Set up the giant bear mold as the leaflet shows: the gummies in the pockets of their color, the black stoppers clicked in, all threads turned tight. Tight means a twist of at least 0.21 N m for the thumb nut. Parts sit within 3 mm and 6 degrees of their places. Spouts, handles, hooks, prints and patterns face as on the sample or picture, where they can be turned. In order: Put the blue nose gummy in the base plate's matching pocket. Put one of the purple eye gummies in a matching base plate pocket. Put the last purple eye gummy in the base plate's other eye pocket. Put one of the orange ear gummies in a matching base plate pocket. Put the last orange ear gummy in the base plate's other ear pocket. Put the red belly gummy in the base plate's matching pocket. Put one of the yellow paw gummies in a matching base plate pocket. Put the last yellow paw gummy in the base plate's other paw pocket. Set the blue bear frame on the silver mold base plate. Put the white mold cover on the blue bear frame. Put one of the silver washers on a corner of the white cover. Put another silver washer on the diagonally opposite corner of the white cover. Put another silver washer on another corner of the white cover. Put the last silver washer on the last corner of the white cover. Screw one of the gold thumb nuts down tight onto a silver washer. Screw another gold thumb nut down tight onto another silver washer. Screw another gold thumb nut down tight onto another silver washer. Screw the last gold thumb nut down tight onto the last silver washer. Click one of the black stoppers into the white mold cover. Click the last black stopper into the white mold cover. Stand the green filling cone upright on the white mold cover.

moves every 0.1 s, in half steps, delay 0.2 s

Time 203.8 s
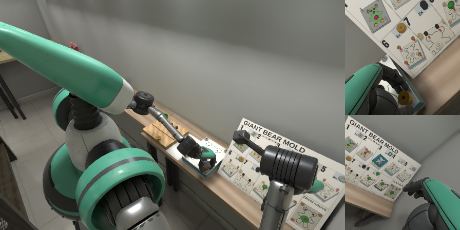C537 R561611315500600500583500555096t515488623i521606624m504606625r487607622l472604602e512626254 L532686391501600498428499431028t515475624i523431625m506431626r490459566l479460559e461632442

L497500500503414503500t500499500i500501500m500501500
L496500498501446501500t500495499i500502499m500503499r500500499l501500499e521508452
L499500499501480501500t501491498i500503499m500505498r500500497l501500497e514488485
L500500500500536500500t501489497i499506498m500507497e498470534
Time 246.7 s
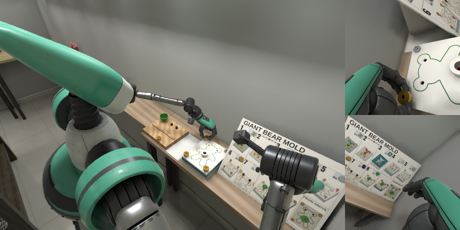C537 R561611315500600500583500555096t515488623i521606624m504606625r487607622l472604602e512626254 L540686443500600500405500532019t516470624i524436625m506435625r490459557l478459552e437625464

L501496501499572499500t499496499i500502499m500502499
L503498500499538499500t500500499i500499500m500499500r500501500l500501501
L503498500499490499500t500501500
L500498500500444500500t499501500i500498500m500498500
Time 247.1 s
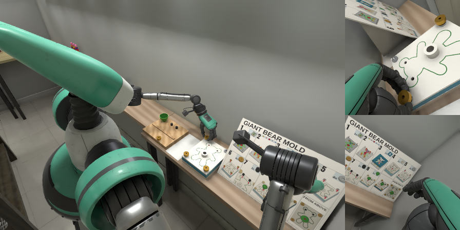C537 R561611315500600500583500555096t515488623i521606624m504606625r487607622l472604602e512626254 L541686444501600500436500577021t517471624i524435625m506434625r490458557l478459551e445626459

L499498501500416500500t499501500i500498500e448484535
L499500499499410499500e453494526
L499500496497410500500e464524508
L498502494499406501500e474558486
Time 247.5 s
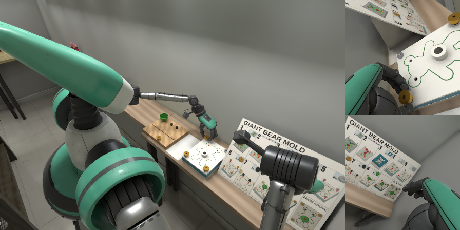C537 R561611315500600500583500555096t515488623i521606624m504606625r487607622l472604602e512626254 L541686444500600500408500539025t516473624i524433625m506432625r490459557l478459552e437625464

L500500500500396500500r500500501l501500501e492566473
L501498501501388499500t500501500i500499500r500500502
L500500500500384500500l500500502
L500500500501384501500r500500502
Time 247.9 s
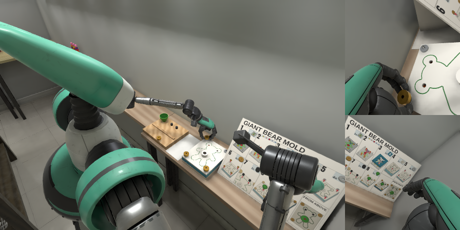C537 R561611315500600500583500555096t515488623i521606624m504606625r487607622l472604602e512626254 L541686443500600499402500481025t516473624i524433625m506432625r490459558l478460552e434636460

L500502500501382501500r500500503l500500502
L501500499501384501500t499497500i500504500m500504500r500501507l501501506
L500502497501386501500e585504424
L497500497501410504500i500504500
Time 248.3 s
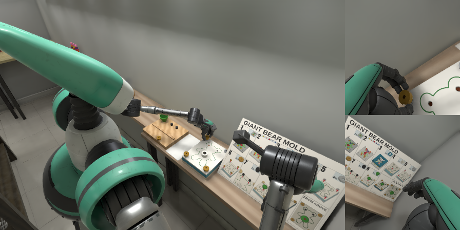C537 R561611315500600500583500555096t515488623i521606624m504606625r487607622l472604602e512626254 L541686444502600499446500416027t516474624i524432625m506432625r490459561l478460555e447642449

L497500500501448504500t501499500i499499500m500499500
L497502500500504503500t501494499i499501500m500502499r500499498l500500499
L497502500500560503500r500500497l500500497
L496502501500600500500t501497500i500501500m500501500
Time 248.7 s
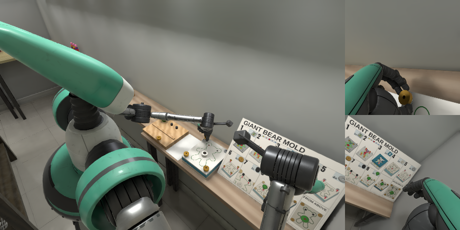C537 R561611315500600500583500555096t515488623i521606624m504606625r487607622l472604602e512626254 L541686443501600499494499400023t515473624i524435625m506434625r490460566l479461560e455641441

L497500503500614500500t500497499m500502499r500500497l501500497e418488576
L497500500500618500500t499495498i500502499r500500497
L499500501499618501500t498494498l501499498
L499500501499614501500t498493498i500503499m500503499r500500497l500500498
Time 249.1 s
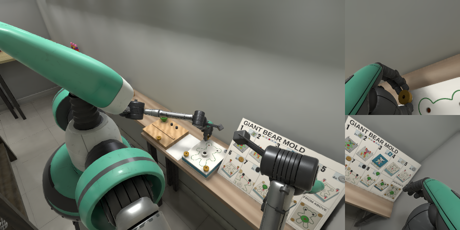C537 R561611315500600500583500555096t515488623i521606624m504606625r487607622l472604602e512626254 L541686443500600500433500425022t517472624i524434625m506435625r490460562l479461556e441639454

L499500501499608499500i499504499l500500498e468464536
L499500501499602499500t499492498m500504499r500500497l500500498
L500498503499598499500i499505499m500505499r500499498l500499498
L501498501497596500500
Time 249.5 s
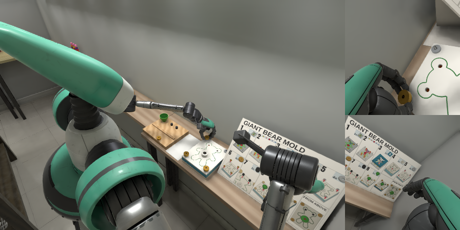C537 R561611315500600500583500555096t515488623i521606624m504606625r487607622l472604602e512626254 L540686443500600500400500493021t515471623i523435625m506434624r491460559l479460554e433633462

L501498501497596500500r499499499l500499499
L501498501497600500500
L503498500499578499500
L501498499499540499500r500499499l500499499
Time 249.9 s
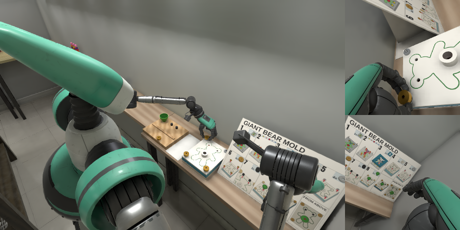C537 R561611315500600500583500555096t515488623i521606624m504606625r487607622l472604602e512626254 L541686444500600500417500556021t516471624i523435625m506435625r490459557l479459552e441631459

hold
hold
L500498500500500500500t498494499i500502500m500501500r500499500
L500498500500504500500t499497500i500501500
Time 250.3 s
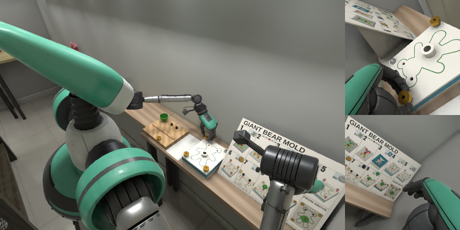C537 R561611315500600500583500555096t515488623i521606624m504606625r487607622l472604602e512626254 L541686444501600499435501576021t516471624i523436625m506435625r490458556l478458551e444631457

L500498500500502500500t501500500i500500499m500500499r500501500
L500498500500466500500t500501500i500499500m500499500r500501500e475498517
L500500500500426500500t500501500i500498500m500498500
L497500500500406500500t500501499
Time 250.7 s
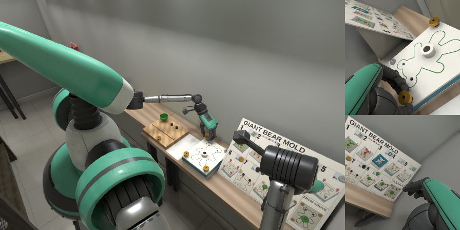C537 R561611315500600500583500555096t515488623i521606624m504606625r487607622l472604602e512626254 L541686444500600500430501572023t516473624i524435625m506435625r490459556l478458551e443631458

L497500497500404500500e451528509
L500500497500402500500t500500499e467558484
L501500499500394500500
L500500500500390500500
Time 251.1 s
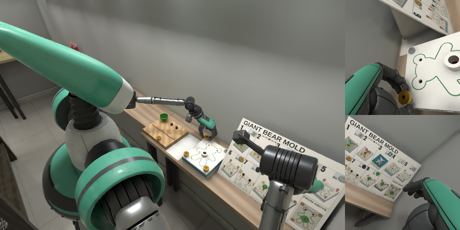C537 R561611315500600500583500555096t515488623i521606624m504606625r487607622l472604602e512626254 L540686443500600499401500514026t516474623i524433625m506433625r490459556l478458551e433636460

L501498499501386499500t500500501r500500501l500501501
L500500500500384500500
L500500500501382501500
L500500500501382501500t499499500i500503500m500503500r500501509l501502508
